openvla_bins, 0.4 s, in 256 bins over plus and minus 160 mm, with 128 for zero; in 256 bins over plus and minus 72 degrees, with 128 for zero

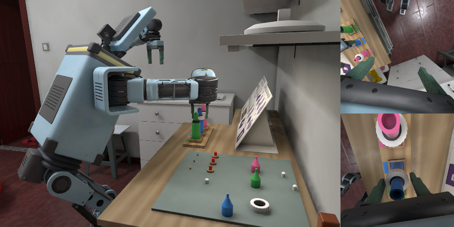R 159 14 1405, 3 97 24, 99 1 -16, 62. L -86 -302 1532, 3 97 24, -60 -17 78, 110. Base. Camera 476, -3 -97 -24

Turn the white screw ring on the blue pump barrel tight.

128 128 128 128 128 128 28 128 128 128 128 128 128 255 128 128 128
